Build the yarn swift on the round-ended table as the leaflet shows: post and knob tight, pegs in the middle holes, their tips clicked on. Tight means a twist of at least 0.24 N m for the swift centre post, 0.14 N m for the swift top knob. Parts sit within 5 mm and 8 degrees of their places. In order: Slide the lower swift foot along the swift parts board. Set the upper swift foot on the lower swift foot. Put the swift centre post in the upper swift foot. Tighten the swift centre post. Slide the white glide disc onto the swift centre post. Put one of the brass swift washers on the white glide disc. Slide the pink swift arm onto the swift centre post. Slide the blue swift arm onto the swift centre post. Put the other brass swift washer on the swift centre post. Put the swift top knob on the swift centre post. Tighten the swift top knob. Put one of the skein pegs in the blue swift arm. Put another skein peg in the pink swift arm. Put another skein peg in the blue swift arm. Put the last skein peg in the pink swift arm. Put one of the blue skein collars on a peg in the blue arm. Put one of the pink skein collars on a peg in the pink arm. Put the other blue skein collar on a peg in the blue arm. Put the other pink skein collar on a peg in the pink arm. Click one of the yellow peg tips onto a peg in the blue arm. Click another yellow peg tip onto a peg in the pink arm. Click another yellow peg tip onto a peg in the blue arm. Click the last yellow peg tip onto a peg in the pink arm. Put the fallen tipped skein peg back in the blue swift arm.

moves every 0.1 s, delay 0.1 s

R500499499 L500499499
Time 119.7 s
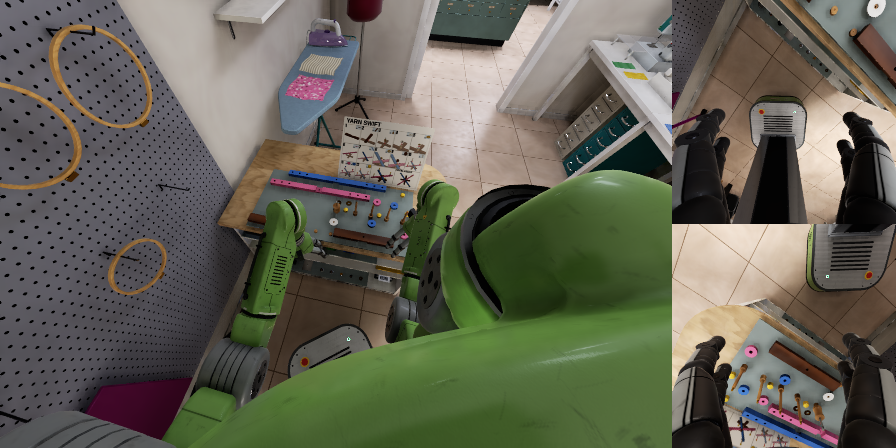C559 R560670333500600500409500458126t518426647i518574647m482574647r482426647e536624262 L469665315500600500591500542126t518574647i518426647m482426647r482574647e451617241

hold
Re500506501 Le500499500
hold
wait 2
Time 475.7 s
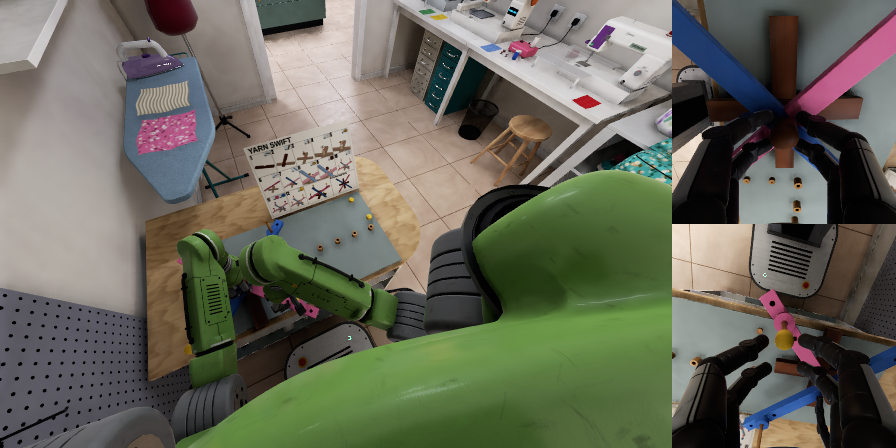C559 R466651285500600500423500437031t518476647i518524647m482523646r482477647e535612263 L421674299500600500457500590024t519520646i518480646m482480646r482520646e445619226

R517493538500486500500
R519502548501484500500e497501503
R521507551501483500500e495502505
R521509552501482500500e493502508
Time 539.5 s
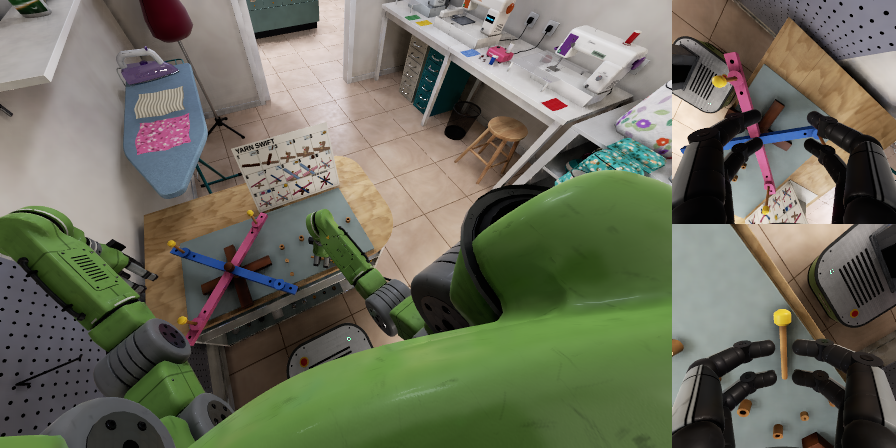C559 R486707335500600500481500402016t518484631i518516630m482516630r482484630e529631273 L362646295500600500413500549050t518533646i518467647m482467647r482533646e417606246

R500520500501500501500
R501517499
R501512499
R501506500
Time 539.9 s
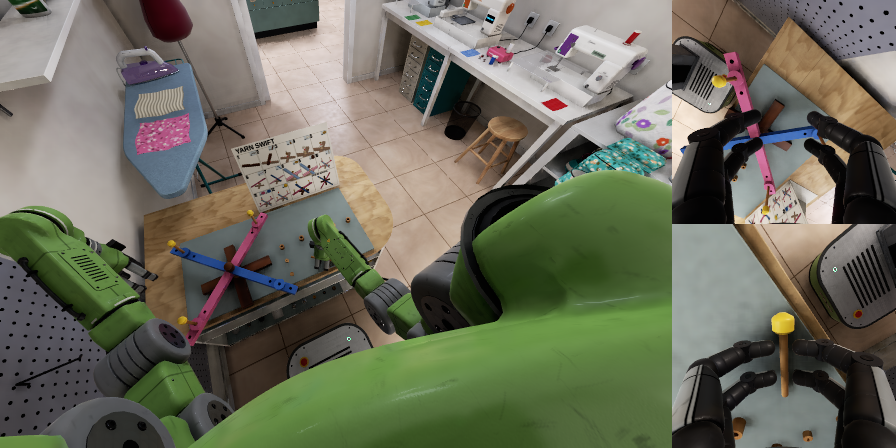C559 R486714334500600500481500402016t518484631i518516630m482516630r482484630e529633273 L362646295500600500413500549050t518533646i518467647m482467647r482533646e418606246

R501503500
hold
hold
hold
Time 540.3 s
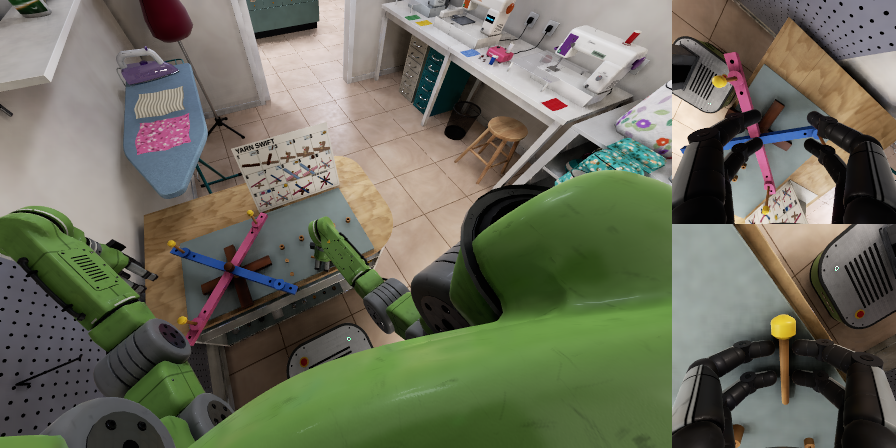C559 R486716335499600500481500402016t518484631i518516630m482516630r482484630e529633274 L362646295500600500413500549050t518533646i518467647m482467647r482533646e418606246

R501500499
R501501499
R501502499
R501502499
R501503499
hold
Ri500500501
hold
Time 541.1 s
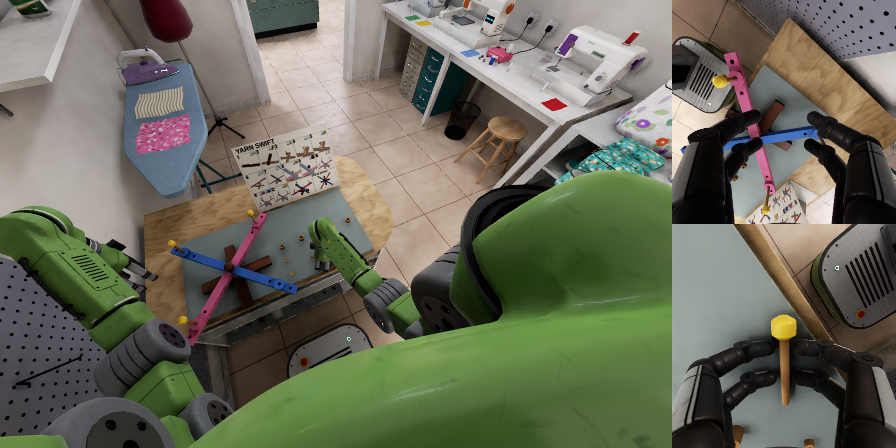C559 R486716335499600500481500402016t518484630i518516630m482516630r482484630e529633274 L362646295500600500413500549050t518533646i518467647m482467647r482533646e417606247

hold
Rm500500501r500500501
R501502499t500504501i500496501m500495501r500504501
hold
R501502499t500504500i500495500m500495500r500505500
R501502499t500504500i500495500m500494500r500506500
Ri500495500
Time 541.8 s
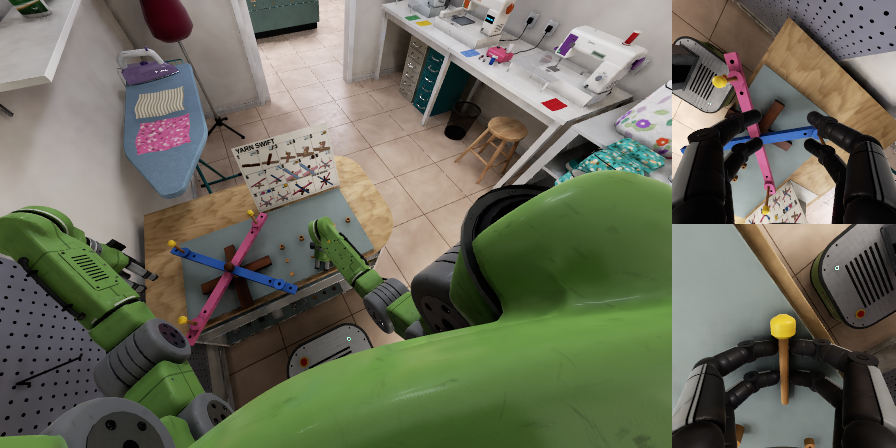C559 R485716335499600500481500402008t518489631i518512631m482512631r482488631e529633274 L362646295500600500413500549050t518533646i518467647m482467647r482533646e417606247

Rt500499500i500499500m500499500r500501500
Rt500500498i500497497m500496497r500504497
R501502499t500502497i500494496m500493495r500507495
R501501499t500505497i500492496m500492495r500509495
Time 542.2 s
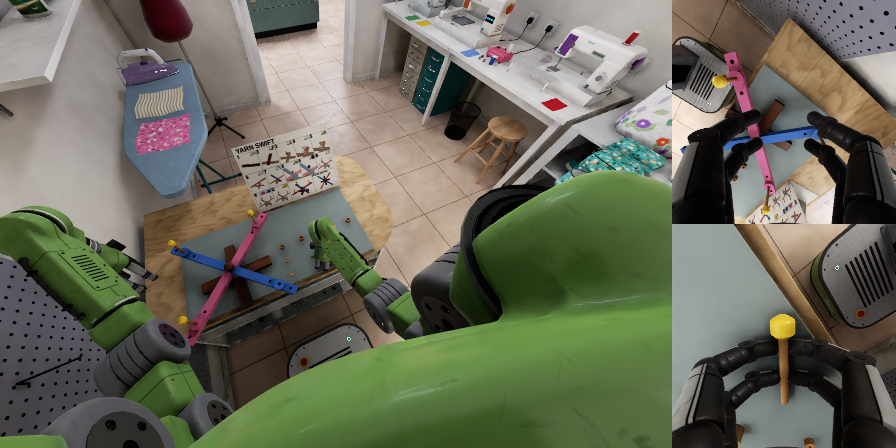C559 R485716335499600500481500402006t518489630i518511629m482511630r482489630e529633274 L362646295500600500413500549050t518533646i518467647m482467647r482533646e417606247

Rt500504498i500494497
R501501499
hold
R501502499
hold
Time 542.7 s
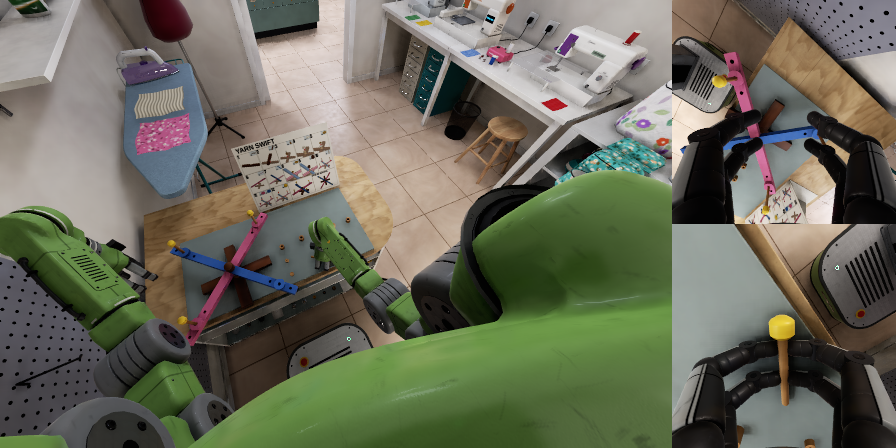C559 R485716335499600500481500402004t518489629i518510629m482510629r482490630e529633274 L362646295500600500413500549050t518533646i518467647m482467647r482533646e418606246

hold
hold
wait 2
R501491499
R501482499
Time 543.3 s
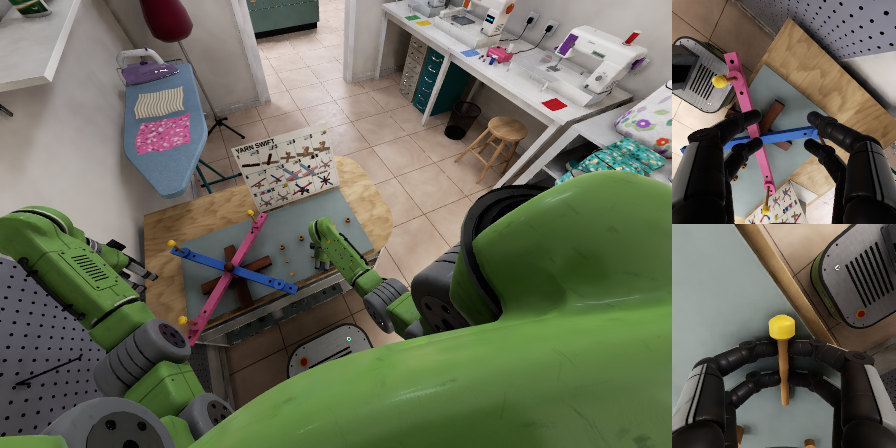C559 R486715335499600500481500402004t518489629i518510629m482510629r482490630e529633273 L362646295500600500413500549050t518533646i518467647m482467647r482533646e417606246

R501474500500499499500
R501471499500496497500 L501499499
R500474499499491494500
R499480500499486491500
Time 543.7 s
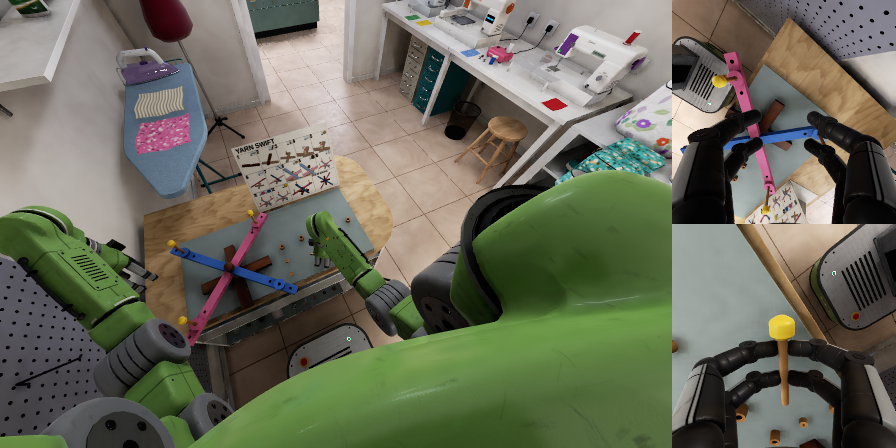C559 R486705335503600500487501401004t518489629i518510629m482510629r482490630e529631273 L362646295500600500413500549050t518533646i518467647m482467647r482533646e417606246

R499484500499484490500
R499484500499483489500
R499484500500483489500
R499485499501483489500
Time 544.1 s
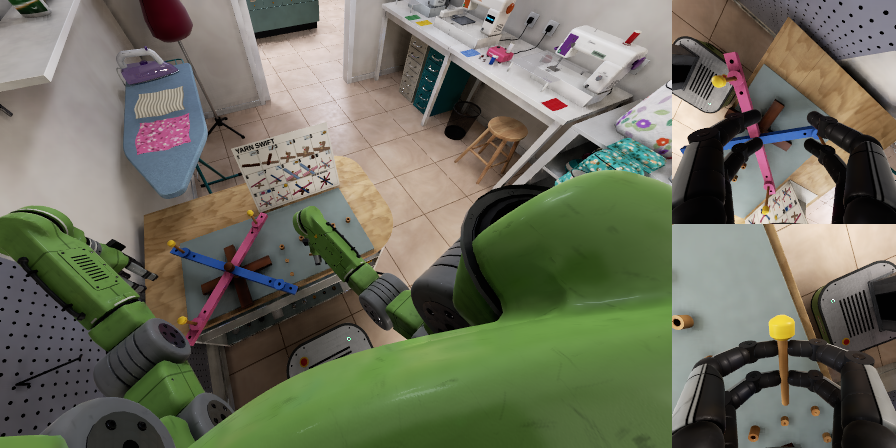C559 R486698335518598502512500401004t518489629i518510629m482510629r482490630e525627275 L362646295500600500413500549050t518533646i518467647m482467647r482533646e418606246

R500485498502484489500
R500484498503484490500
R499485498503483490500
R499485498503483490500
